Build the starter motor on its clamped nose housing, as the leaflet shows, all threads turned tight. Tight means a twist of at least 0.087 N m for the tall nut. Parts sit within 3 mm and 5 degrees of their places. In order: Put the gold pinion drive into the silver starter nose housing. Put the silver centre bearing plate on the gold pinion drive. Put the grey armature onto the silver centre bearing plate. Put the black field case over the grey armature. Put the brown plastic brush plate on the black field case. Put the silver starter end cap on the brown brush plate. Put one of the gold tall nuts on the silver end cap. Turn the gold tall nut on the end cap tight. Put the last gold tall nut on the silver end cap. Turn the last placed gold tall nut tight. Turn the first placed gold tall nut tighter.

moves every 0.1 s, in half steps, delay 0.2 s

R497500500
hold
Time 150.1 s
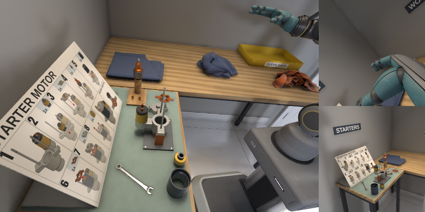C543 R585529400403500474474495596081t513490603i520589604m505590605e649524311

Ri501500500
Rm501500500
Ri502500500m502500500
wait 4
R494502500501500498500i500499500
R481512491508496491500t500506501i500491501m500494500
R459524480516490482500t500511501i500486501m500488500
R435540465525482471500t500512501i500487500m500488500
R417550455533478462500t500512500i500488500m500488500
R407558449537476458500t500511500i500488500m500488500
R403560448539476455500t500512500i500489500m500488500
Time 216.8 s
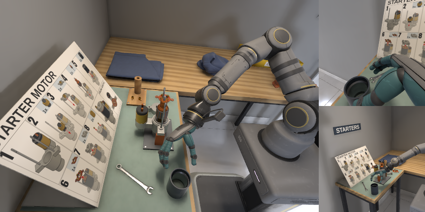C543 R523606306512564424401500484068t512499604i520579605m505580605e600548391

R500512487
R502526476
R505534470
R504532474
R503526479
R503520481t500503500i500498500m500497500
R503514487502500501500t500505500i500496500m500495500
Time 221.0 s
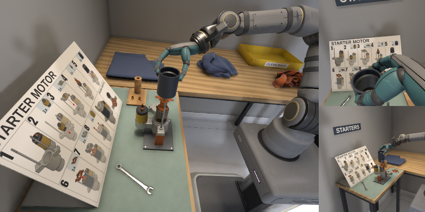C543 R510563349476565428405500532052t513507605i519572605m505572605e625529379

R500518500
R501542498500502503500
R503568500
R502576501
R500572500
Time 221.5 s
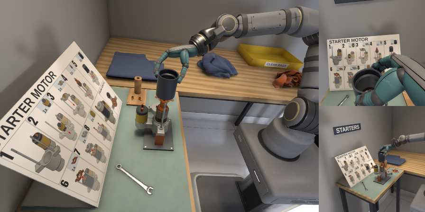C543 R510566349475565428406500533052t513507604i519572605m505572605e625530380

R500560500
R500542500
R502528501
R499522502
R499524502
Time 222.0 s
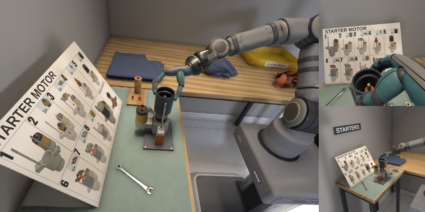C543 R510582349474565428406499533052t513507604i519572605m505572605e623534386

R500536500
R500544500
R500542500
R500532500
R502518501
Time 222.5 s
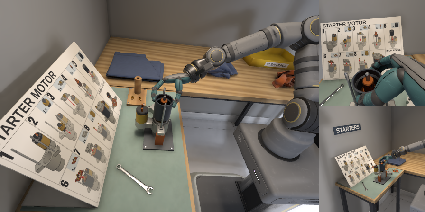C543 R510591349474565428406499533052t513507604i519572605m505572605e620538389

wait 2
Rt501526496
hold
R498500499t501520498i500491500m500490499
Rt500507500i500497500m500497500
R497498500t500499500i500501500m500501500
Rt500499500i500501500m500501500
Rt500499500i500502500m500502500
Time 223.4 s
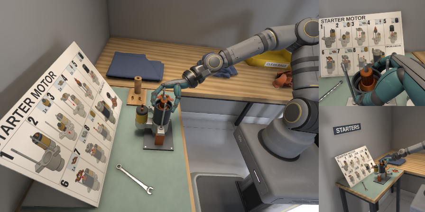C543 R510594349474565428406499533056t513505604i520573605m505573605e620538390

Rt501499500i500503500m500502500
Rt501495500i500505500m500505500
R500500500i500503500m500503500
R502496501t500498500i500501500m500501500
R505482512t499501500
R508466528
R512450542
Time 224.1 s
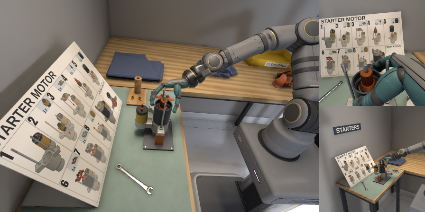C543 R511593349474565428406499533064t513500604i520577606m505577605e620538389

R515448550503498500500t500503500i500498500m500497500
R513472559514486502500t500505500i500496500m500495500
R506508566526472504500t500505500i500496500m500495500
R503538574534460506500t500501500i500501500m501500500
R501552575540456506500t500509500i500496500m500496499
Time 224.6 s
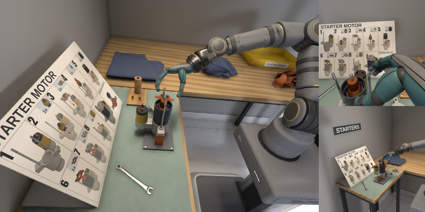C543 R514585361479570432403496526056t513505604i520574605m505573605e626540391

R503556576543454505500t500502500i500498500m500499500e471556536
R501556575543454505500t500506500i500497500m500496500
R501558575543454505500t500498500m500501500
R503558574543456505500
R503556574543454505500
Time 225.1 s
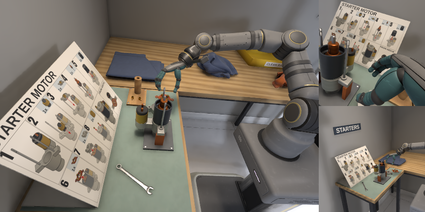C543 R515599380496589454401489487048t513510605i520571606m505570605e619552399

R503556574543454505500
R504554569540456506500
R503550564537460506500
R504538551530468505500
R501528535523478504500
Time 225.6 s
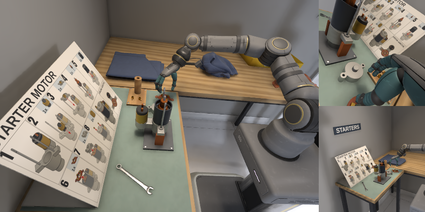C543 R516611396503598482412494454051t513508605i520571606m505572605e613559401

R500514518513488500500
hold
hold
hold
hold
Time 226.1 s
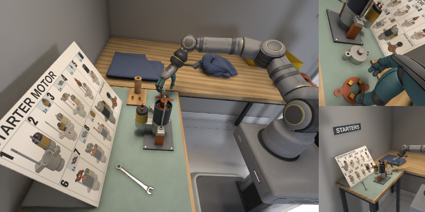C543 R517616402503600496419500442051t513508605i520571606m505572605e610562401

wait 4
R500518497
R500536497502500501500
R500546500
R500542500
R500536500
R500530497t500503500i500498500m500497500e500520506
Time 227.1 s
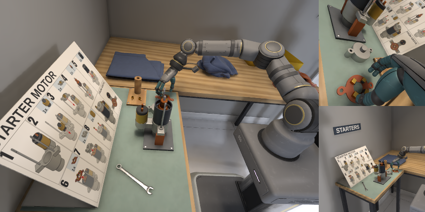C543 R517621402503600496419500442051t513508605i520571606m505572605e610563402

R498520499t500505500i500496500m500495500
R500510500i500496500m500495500
Rt500504500i500496500m500495500
Rt500499500i500495500m500500501
Rt500501500i500499500
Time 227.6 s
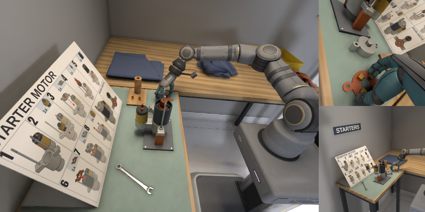C543 R517627402503600496419500442045t513510605i520568606m505568605e610567403

Rt500507499i500498499m500498499
Rt501512499i500497499m500496499
Rt501514499i500495500m500494499
Ri500495500
Ri499494500m500492499
Rt501512498i499493499
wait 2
R500486497
R498466493500504500500
